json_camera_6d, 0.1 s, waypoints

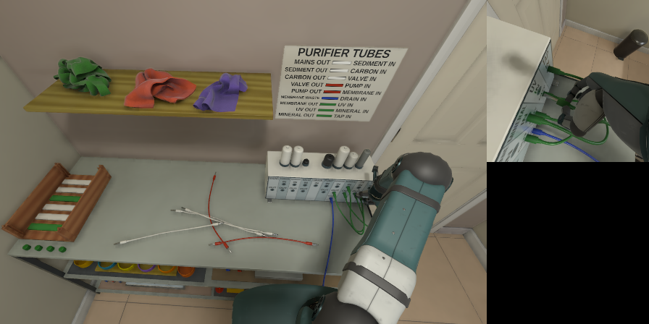R 531 171 1009, -41 22 89, 82 51 25, 2, tips 18 35 106, 20 57 108, 7 46 62. Base. Head 2 48. Camera 1794, 0 -67 -74
{"arm": {"position": [0.531, 0.171, 1.009], "rotation": [0.401, -0.829, 0.389, 0.820, 0.514, 0.251], "gripper": 0.002, "thumb": [0.018, 0.035, 0.106], "index": [0.020, 0.057, 0.108], "middle": [0.007, 0.046, 0.062]}, "base": [0.000, 0.000, 0.000], "head": [0.036, 0.839]}

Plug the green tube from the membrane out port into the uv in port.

{"arm": {"position": [0.536, 0.165, 1.014], "rotation": [0.401, -0.830, 0.389, 0.821, 0.514, 0.250], "gripper": 0.000, "thumb": [0.019, 0.044, 0.101], "index": [0.021, 0.047, 0.102], "middle": [0.007, 0.046, 0.062]}, "base": [0.000, 0.000, 0.000], "head": [0.032, 0.837]}
